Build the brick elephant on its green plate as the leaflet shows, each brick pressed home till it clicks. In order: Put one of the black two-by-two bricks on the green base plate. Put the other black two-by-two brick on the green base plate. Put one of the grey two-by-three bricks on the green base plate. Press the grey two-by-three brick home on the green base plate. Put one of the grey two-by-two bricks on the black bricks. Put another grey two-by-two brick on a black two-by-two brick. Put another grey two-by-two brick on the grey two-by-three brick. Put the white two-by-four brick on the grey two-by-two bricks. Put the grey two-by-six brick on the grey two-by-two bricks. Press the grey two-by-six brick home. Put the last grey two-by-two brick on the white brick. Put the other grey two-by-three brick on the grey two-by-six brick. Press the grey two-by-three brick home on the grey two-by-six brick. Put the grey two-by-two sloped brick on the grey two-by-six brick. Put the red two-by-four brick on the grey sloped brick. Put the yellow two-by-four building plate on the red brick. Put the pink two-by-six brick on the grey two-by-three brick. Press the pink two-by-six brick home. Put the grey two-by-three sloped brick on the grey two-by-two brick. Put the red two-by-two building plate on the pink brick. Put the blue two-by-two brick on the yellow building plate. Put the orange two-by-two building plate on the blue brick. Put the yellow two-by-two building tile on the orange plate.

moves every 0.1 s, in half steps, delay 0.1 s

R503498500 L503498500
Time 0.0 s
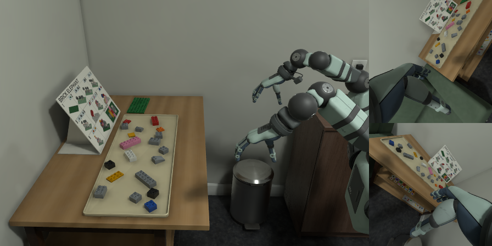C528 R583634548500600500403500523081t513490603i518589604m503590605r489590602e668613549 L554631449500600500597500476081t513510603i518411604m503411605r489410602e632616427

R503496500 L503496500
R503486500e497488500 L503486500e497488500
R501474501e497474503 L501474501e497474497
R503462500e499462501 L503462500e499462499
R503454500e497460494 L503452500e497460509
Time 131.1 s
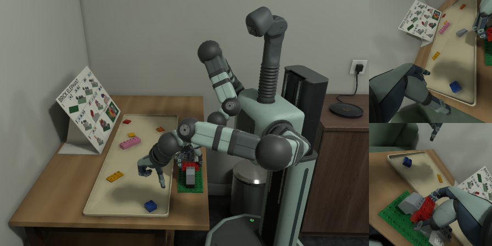C528 R507680505500600498400500499062t512499604i520574605m505574605r492536547e525586551 L476663464500600500577500436059t512511603i513414605m505463563r492466556e558611424

R500484503t500498500i500503500m500503500
R500474503t501500500i500498501m500498501r500498509
R499464504500498500500t500504500i500495500m500495501 L497500509
R495462509500492500500t500508500i500495500 L489500517
R478474523499478501500t500510500i500497500m500495500 L470498535
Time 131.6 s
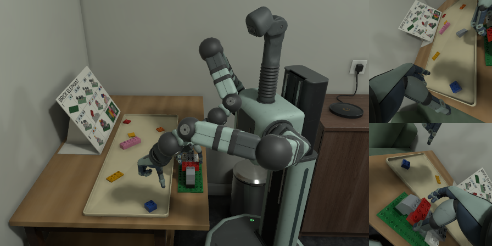C528 R507674505500600498400500498062t513499605i520573606m505573605r492534553e526583554 L476663464500600500577500436059t512511603i513414605m505463563r492466556e558611424

R460490540499464501500t500510500i500495500m500495500 L452498554
R444500554499448499500t500503500i500496500m500496499e427514613 L435504576
R434502564500438500500t501513499i500490499m500491498r500500498e417534647 L425512586t501498500i500502500
R431502567500434500500t500499500i500499500m500499500r500499500e425554665 L421528588t500495501i499505499
R434500564500434500500t500499500i501500500 L425542586t500492501i499508495
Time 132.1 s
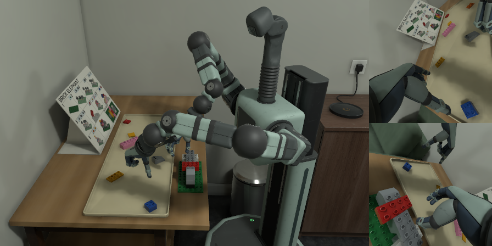C528 R494671516501600498408500461042t513511605i520566605m505565605r492534555e513585581 L461665480500600500577500436059t512510603i513415605m505463563r492466556e543610437

R433498563499432501500t500497500i500503500r500500501 L425560586t500491497i500509490
R431498565500432503500 L424572585t500489492i500509487
R430500566500430503500 L429578579t500489488i501509490
R429500567500428503500t500501500 L437576570t500490489i500503495
R430500566500430503500 L458566548t500496493i501503498
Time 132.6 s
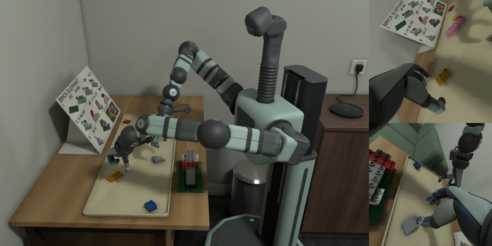C528 R475671533502600498449499414042t513512605i520566605m505566605r492534555e505606620 L440682503500600500577500436036t513495598i513430593m505463563r492466556e523621461

R430498563500430503500 L478552526t500496497i500501500
R431498562501430501500 L490532507t500500501i500502499
R431500562503430503500 L500514500t500496500i500505499m500500498r500500499
R431508565500430503500 L503504497t500499499i500501500m500500499r500500499
R433514563500430503500 Lt500499499i500502500
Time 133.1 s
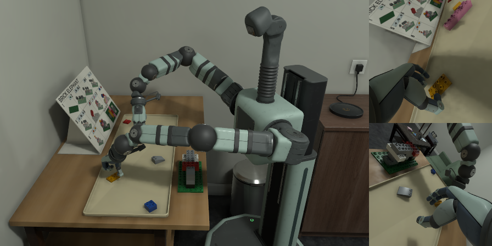C528 R455672552502600500513499401041t513512605i520566605m505566605r492534556e502610619 L433694511500600500577500436028t513490592i513434591m505463562r492466556e517632474

R435532560500434503500 Lt500500499i500498500m500500501r500500501
R441548554500440503500 Li500498500r500500501
R457556540501456501500
R475552523501472501500
R492536512
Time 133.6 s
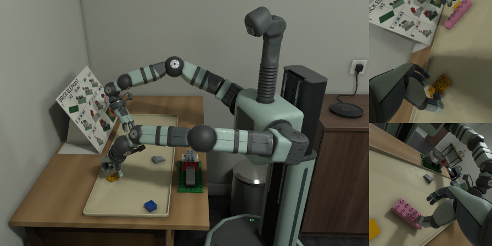C528 R438682567501600500564499423041t513512605i520566605m505566605r492534556e489616596 L433694511500600500577500436027t513488590i513434591m505463562r492466556e517632474

R502518504501496501500
R503506500
hold
hold
hold
